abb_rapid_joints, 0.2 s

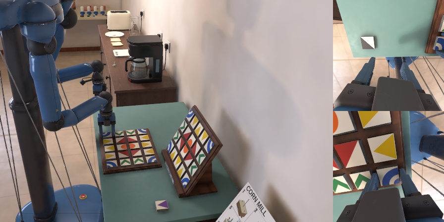R joints -50 -6 102 0 -96 128, 285 31 32, 0 0 -100, -98 -20 0, 55. L joints 3 -34 140 0 -106 -3, 220 222 132, -1 0 -100, 0 -100 0, 66. Torso joints 779. Base. Camera 521 -1541 1059, 5 87 -49, 100 -4 4
T_ROB_R: MoveAbsJ [-50.0,-5.7,101.6,0.3,-96.0,128.5], vmax, fine, tool0;
T_ROB_R: g_MoveTo 55.1;
T_ROB_L: MoveAbsJ [2.7,-34.4,140.4,0.0,-106.3,-2.9], vmax, fine, tool0;
T_ROB_L: g_MoveTo 66.1;
Set_torso [779.4];
Set_base [0.0,0.0,0.0];

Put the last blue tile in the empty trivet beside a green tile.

T_ROB_R: MoveAbsJ [-50.0,-5.7,101.8,0.3,-96.2,128.5], vmax, fine, tool0;
T_ROB_R: g_MoveTo 64.1;
T_ROB_L: MoveAbsJ [2.7,-34.5,140.4,0.0,-106.3,-2.9], vmax, fine, tool0;
